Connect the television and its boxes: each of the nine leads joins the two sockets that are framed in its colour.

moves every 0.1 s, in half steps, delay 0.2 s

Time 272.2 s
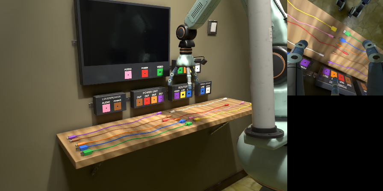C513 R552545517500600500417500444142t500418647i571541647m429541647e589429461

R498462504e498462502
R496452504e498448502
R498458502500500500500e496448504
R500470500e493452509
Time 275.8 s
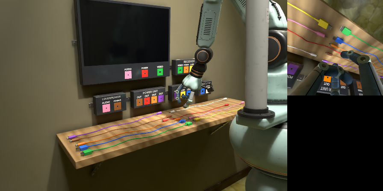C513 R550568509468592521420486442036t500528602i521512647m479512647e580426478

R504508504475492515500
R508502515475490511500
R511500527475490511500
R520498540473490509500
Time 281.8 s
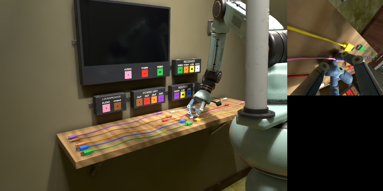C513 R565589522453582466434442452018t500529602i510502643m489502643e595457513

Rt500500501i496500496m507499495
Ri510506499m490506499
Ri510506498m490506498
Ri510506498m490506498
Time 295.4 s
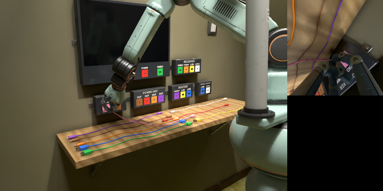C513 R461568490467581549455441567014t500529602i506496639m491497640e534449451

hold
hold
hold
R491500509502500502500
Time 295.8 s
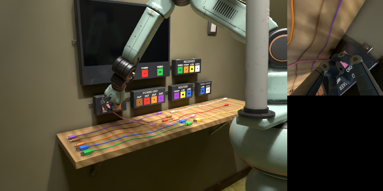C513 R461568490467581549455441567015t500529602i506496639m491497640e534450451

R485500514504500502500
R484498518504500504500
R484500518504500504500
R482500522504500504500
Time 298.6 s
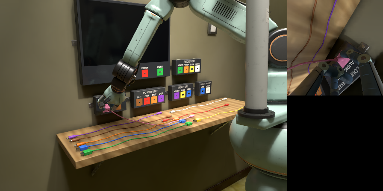C513 R459568491464576554458435563035t500529603i522511646m479510645e532451451

R515488484500502500500
R533476467500506500500
R555466462498518500500
R569464469498528498500
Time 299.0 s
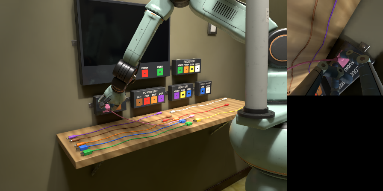C513 R460568490464576554458435563034t500529603i521511646m480511646e533450450

R569470483498532496500
R564480498496534496500
R561490508496536498500
R562498514496536498500
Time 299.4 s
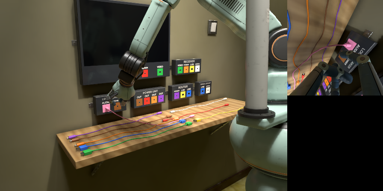C513 R474560484474577559469436570034t500529603i520511646m480511646e539441445

R562510520496536496500
R563520524496536498500
R565534530496536498500
R566544534494536499500
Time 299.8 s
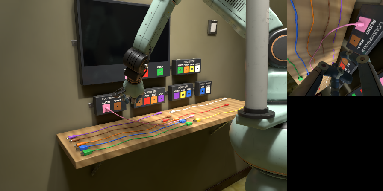C513 R488560486491579561489439578034t500529603i520511646m480511646e541438446

R566550542496536500500
R563550546496534500500
R561546550496534500500
R556536553498534500500
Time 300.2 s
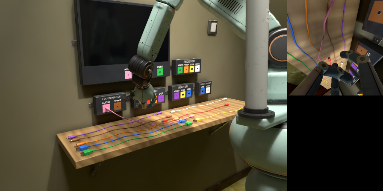C513 R503569494507581558510442581034t500529603i520511646m480511646e539442452

R548520554500534500500
R544508556500534500500
R542500556500534500500
R538496557500536500500
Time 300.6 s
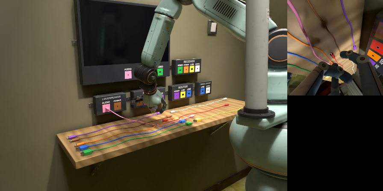C513 R516577505521582553531443576034t500529603i520511646m480511646e539448462

R534498557502536498500
R531504553502532498500
R522520540502524500500
R512532523500514500500
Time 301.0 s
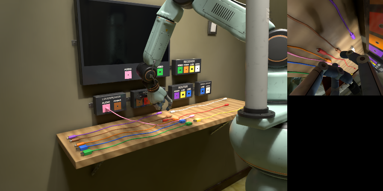C513 R524577517535582545550443565034t500529603i520511646m480511646e541450471

R505524510500506500500
hold
hold
hold
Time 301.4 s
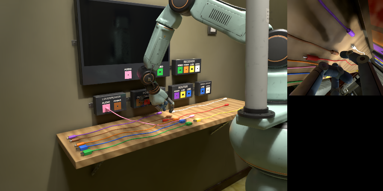C513 R528582523541582540558443558034t500529603i520511646m480511646e541456476

hold
R500504500
R500510500
R498512500500502500500
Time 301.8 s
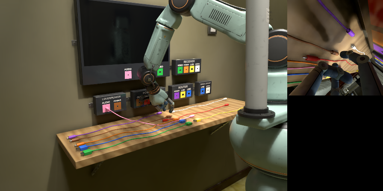C513 R528581523540582540558443558034t500529603i520511646m480511646e541456476

R498512500
R498512500
R498512500500502500500
R500510500
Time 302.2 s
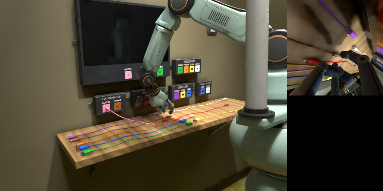C513 R528584523541582540559443557034t500529603i520511646m480511646e540458477

R500510500
R500510500
R500512500
R500512500
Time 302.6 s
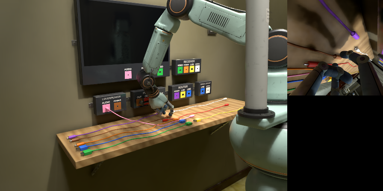C513 R528586523541582540559443557034t500529603i520511646m480511646e539460477

R500510500
R500510500
R500510500
R500510500
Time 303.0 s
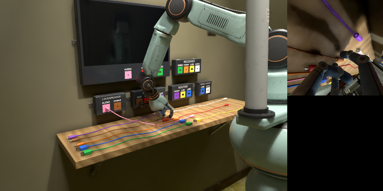C513 R528589523541582540559443557034t500529603i520511646m480511646e538462478

R500500500i499500501m500500501
Ri499499501m501498501
Ri499498501
R502500500
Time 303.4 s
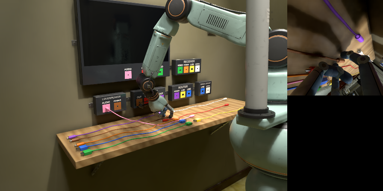C513 R527589523541582540559443557034t500529603i520512647m480512646e538462478

Ri500498500
Ri500498498m500499499
hold
R500498500i499499497m499499498
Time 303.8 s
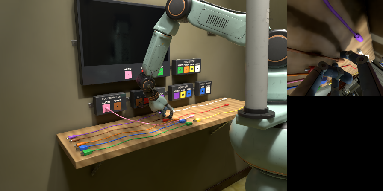C513 R528589523541582540559443557033t500529603i520511648m481511647e538462478

hold
Ri500501500m499500500
Ri501501502m500501501
Ri501501502
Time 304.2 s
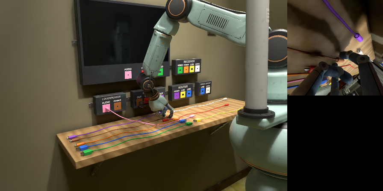C513 R528589523541582540559443557032t500529603i519510645m480510645e538462478

hold
hold
Ri489494500m511494500
Ri481490492m518490492
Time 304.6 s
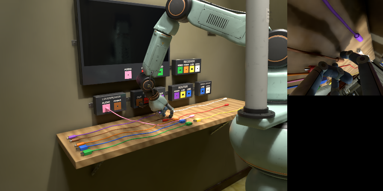C513 R528589523541582540559443557034t500529603i520511646m480511646e538462478

Ri481489491m519489491
Ri480488486m520488486
Ri479490485m521491485
Ri479493484m522493484
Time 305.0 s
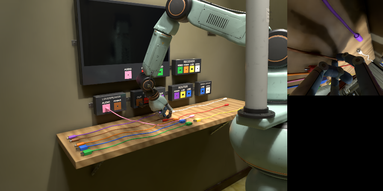C513 R528589523541582540559443557018t500529603i510504644m490504644e538462478

Ri477496484m524497484
hold
hold
R500476498500494500500
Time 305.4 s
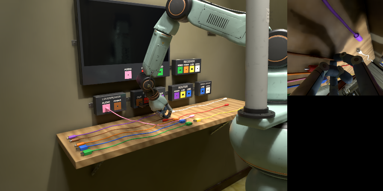C513 R528589523541582540559443557014t500529603i508500641m492499641e538462478

R500448496500486500500
R499436492500476500500
R501436488500468500500
R499446486500466500500
